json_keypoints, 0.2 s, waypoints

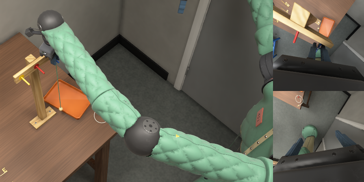R 492 -414 616, 0 0 -100, 0 -100 0, 110. L 937 -195 449, 0 0 -100, -37 -93 0, 16. Camera 686 744 1807, -4 -52 -85, -99 -7 9
{"right": {"points": [491.9, -414.5, 736.2, 491.7, -349.2, 616.4, 491.6, -479.2, 616.1]}, "left": {"points": [936.8, -194.8, 569.3, 930.0, -211.2, 449.3, 943.1, -177.9, 449.3]}}

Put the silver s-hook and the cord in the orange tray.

{"right": {"points": [491.8, -414.4, 736.2, 491.7, -349.3, 616.3, 491.6, -479.3, 616.2]}, "left": {"points": [933.0, -190.9, 571.5, 926.6, -206.3, 451.5, 938.9, -175.0, 451.5]}}
